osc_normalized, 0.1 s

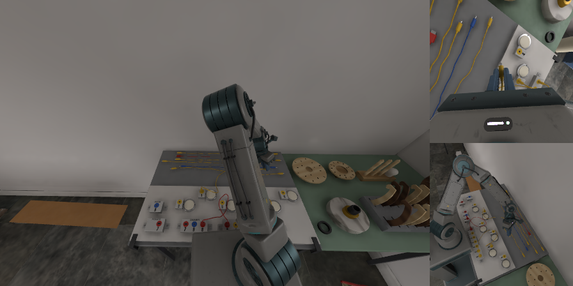R 442 -160 164, -16 -37 -91, -85 -42 32, 10. Base. Camera 6 145 785, 72 -5 -69, -7 -100 0

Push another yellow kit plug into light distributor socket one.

[-0.059, 0.061, 0.003, 0.064, 0.058, 0.067, 1.00, 0.000, 0.000, 0.000]
